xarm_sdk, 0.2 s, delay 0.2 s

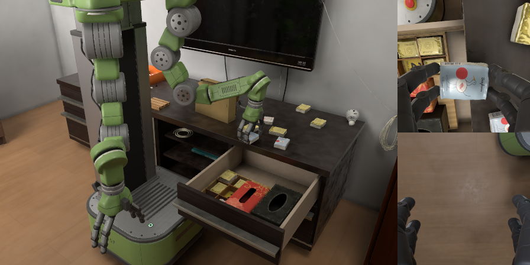R 319 -415 545, 0 0 -100, 0 100 0, 126, tips 18 -74 147, 18 74 147, -18 74 147, -18 -74 147. L 344 309 547, -9 2 -100, 11 99 1, 63, tips 18 39 147, 18 -40 147, -18 -40 147, -18 40 147. Base. Camera 951 -885 1271, -52 71 -47, 80 59 0
right.set_servo_cartesian([318.5, -415.1, 544.7, 180.0, -0.1, 180.0])
right.set_gripper_position(850)
right.move_thumb(18.4, -73.8, 146.7)
right.move_index(18.4, 73.7, 146.7)
right.move_middle(-18.4, 73.7, 146.7)
right.move_ring(-18.4, -73.7, 146.7)
left.set_servo_cartesian([344.3, 308.5, 546.6, 179.2, -5.3, 173.9])
left.set_gripper_position(425)
left.move_thumb(18.4, 39.5, 146.7)
left.move_index(18.4, -39.5, 146.6)
left.move_middle(-18.4, -40.0, 146.9)
left.move_ring(-18.4, 39.8, 146.8)
base.move(0.0, 0.0, 0.0)

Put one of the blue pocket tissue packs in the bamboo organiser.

right.set_servo_cartesian([318.5, -415.1, 544.7, 179.9, -0.2, 180.0])
left.set_servo_cartesian([331.7, 191.4, 523.7, 180.1, -5.2, 176.6])
left.set_gripper_position(403)
left.move_thumb(18.4, 38.5, 146.6)
left.move_index(18.4, -38.7, 146.5)
left.move_middle(-18.4, -38.6, 146.7)
left.move_ring(-18.4, 38.7, 146.6)
base.move(0.1, 0.0, 0.0)
